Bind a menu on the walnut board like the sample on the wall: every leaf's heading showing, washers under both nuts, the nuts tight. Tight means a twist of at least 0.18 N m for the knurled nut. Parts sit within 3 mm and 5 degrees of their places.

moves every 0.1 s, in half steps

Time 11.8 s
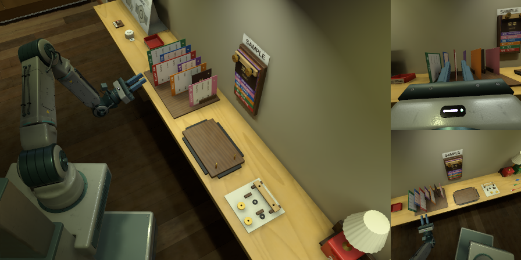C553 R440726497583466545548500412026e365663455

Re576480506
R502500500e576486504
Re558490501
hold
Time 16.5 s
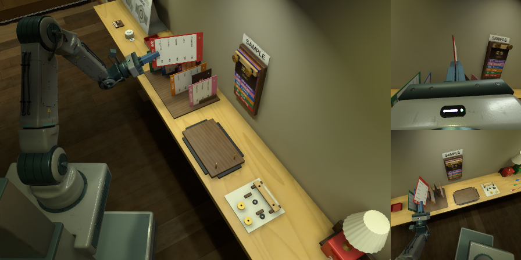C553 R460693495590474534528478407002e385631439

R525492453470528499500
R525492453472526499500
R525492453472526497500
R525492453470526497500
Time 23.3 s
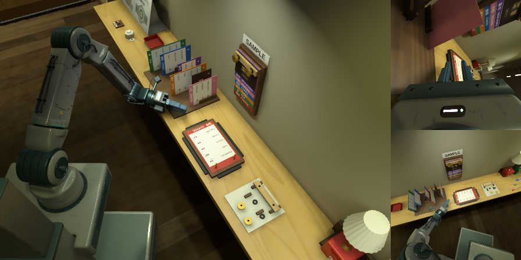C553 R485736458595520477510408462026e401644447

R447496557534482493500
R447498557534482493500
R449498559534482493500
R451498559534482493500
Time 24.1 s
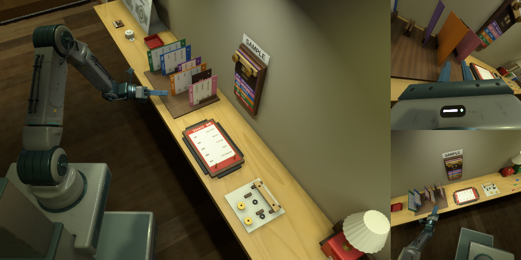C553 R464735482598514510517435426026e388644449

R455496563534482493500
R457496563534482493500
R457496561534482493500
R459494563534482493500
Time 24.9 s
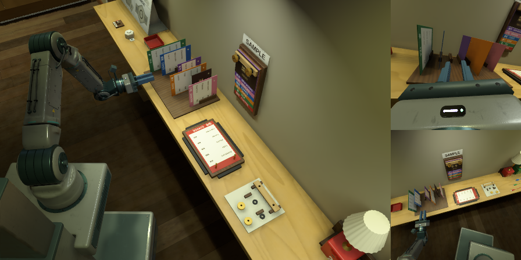C553 R447733507593494536534473410026e378655454

R463498565534480493500
R463498563534482493500
R465498557530484493500
R471496549526486495500
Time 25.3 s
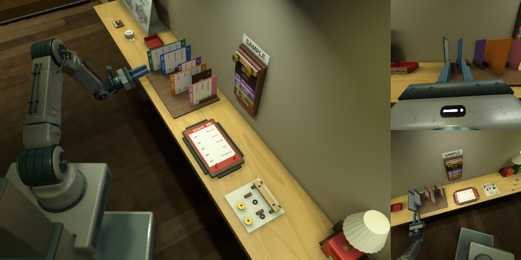C553 R440733520588481544543492410026e374665457

R479498536518488496500
R488498522512492496500
R494500510
hold
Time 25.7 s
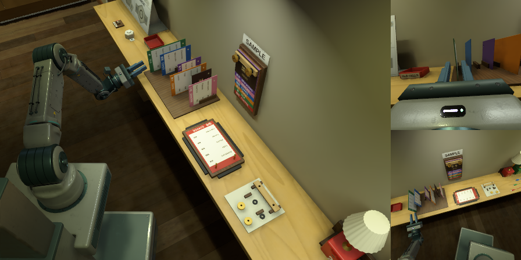C553 R437732525585474547548500412026e373670459

hold
hold
hold
R512504504498500500492
R524506509496500500500
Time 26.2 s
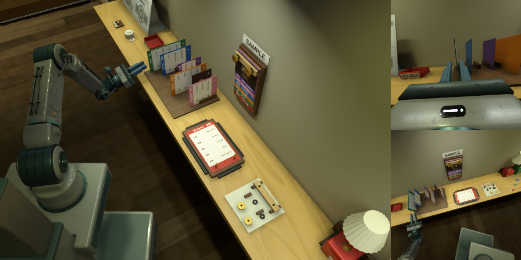C553 R438733526585475547548499412018e373670459

R536508515
R536506517
R536506519
R532504517
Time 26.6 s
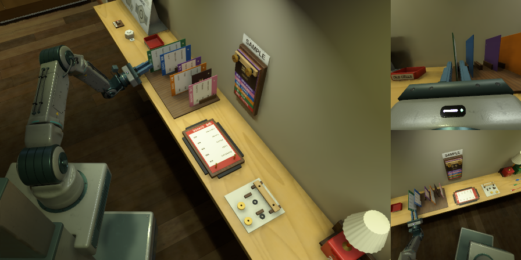C553 R445734529585475547548498412018e377673460

R524502513
R514502506
R506502502
hold
hold
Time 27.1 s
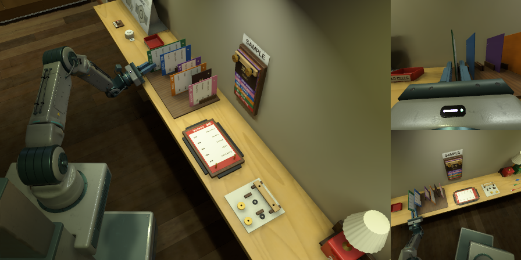C553 R448734530585475547548498412018e379674460

R500500500500500498482
hold
hold
hold
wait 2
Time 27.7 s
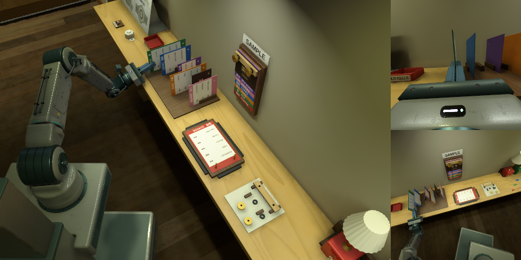C553 R448734531584474547548498413002e379674460

R500488500
R500472500
R498444498
R498424498
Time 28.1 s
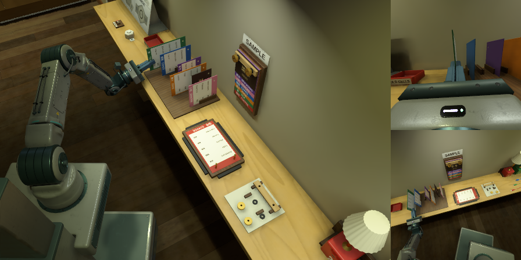C553 R447729531584475547549498413001e379670459

R498404498
R498396496
R496394496
R496400498
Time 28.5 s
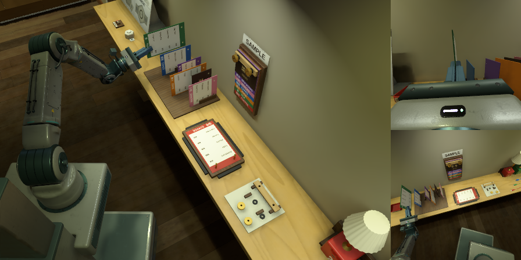C553 R447709530584475547548498413001e377654453

R496422500
R498448498e506460478
R500476498e506480488
hold
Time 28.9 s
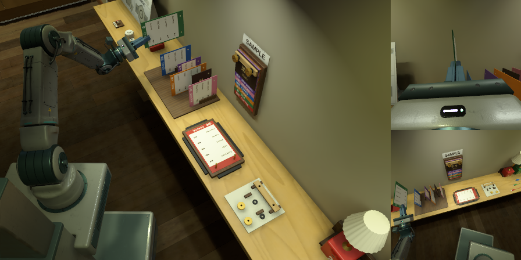C553 R446698530584475547548498413001e378645449

hold
hold
hold
R506498488496504500500
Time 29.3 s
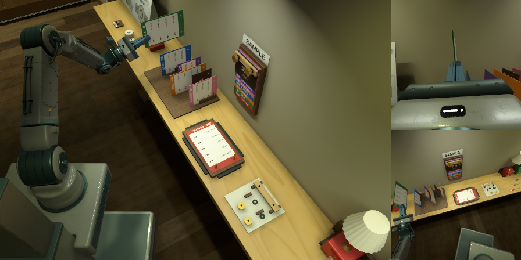C553 R446698530584475547548498413001e378645449

R513498472492508500500
R527498445484516500500
R538500423476522497500
R544500409472528497500
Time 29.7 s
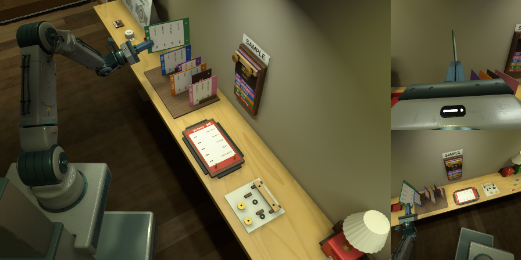C553 R452698518589479540538485409001e379640446

R546498403470528497500
R546498403470528497500
R548498401470530499500
R546500403470530499500
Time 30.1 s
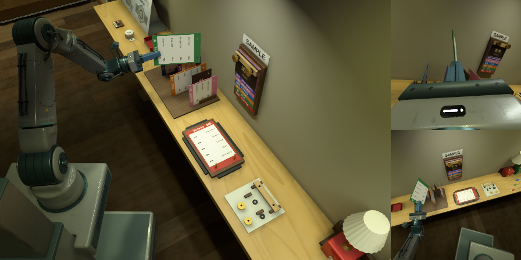C553 R462697499596485526519466408001e380634441

R546498403470530497500
R546500403470528497500
R548500405470530499500
R546502409470530501500
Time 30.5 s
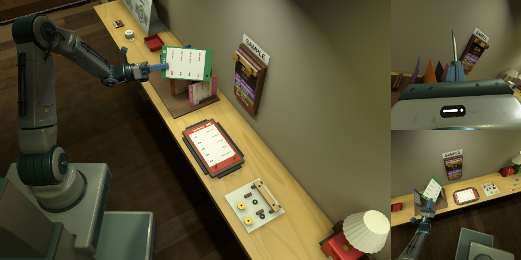C553 R471697479599487509501446416001e383630438

R546506415472528503500
R544508419472528503500
R542510423472528505500
R538512427472528509500
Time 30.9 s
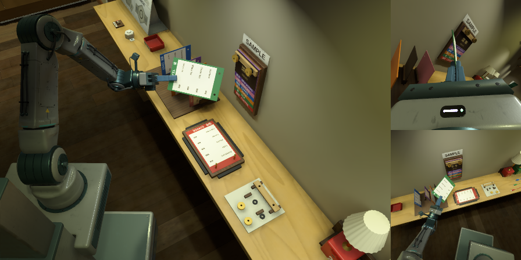C553 R480699464599491492488430429001e387629437

R538514431474526511500
R535516435476526513500
R533520439476526515500
R531522445476526517500
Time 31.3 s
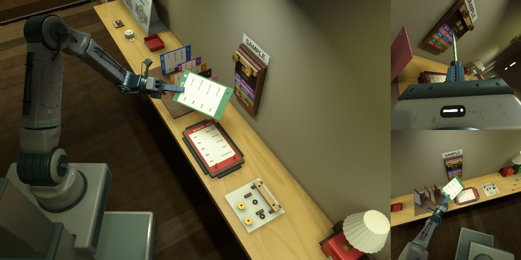C553 R487702451597497475484418445001e392629437

R529524449476526519500
R529526453476528519500
R529526455478528521500
R531528457478526521500
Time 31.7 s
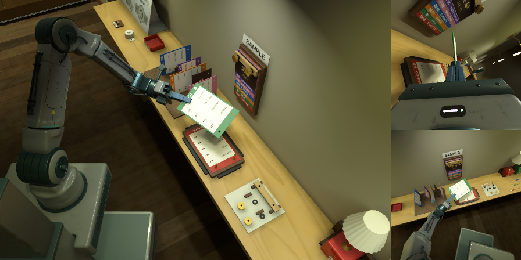C553 R493708441590505457487408463001e399631438

R531528455478526521500
R529530457478526521500
R529532459480526522500
R527542467480524520500
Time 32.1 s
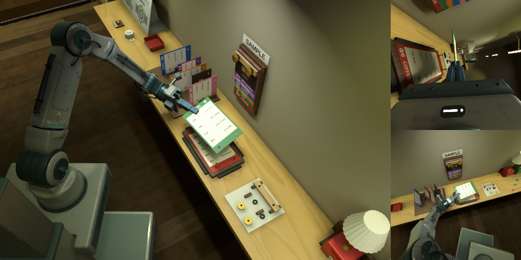C553 R499714432580510440496402479001e407636440

R525552475482522518500
R518566488484518516500
R514570498488514512500
R510558504492510508500
